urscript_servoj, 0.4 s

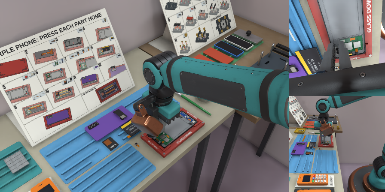R joints 27 -10 123 0 67 -96, 479 -214 28, 0 0 -100, -93 36 0, 9. Camera 264 336 702, 32 -66 -68, -90 -44 0
servoj([0.4712, -0.1682, 2.1398, -0.0034, 1.1664, -1.6719])
rq_move(234)

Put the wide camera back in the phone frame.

servoj([0.4716, -0.1648, 2.1472, -0.0036, 1.1558, -1.6722])
rq_move(239)
